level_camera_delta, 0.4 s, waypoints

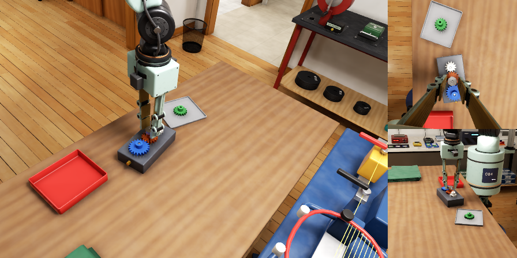R -53 631 662, 0 100 0, 69 0 -72, 38. Camera 736, 9 68 72, 99 -13 0

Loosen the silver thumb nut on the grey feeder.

R500500500500500500462
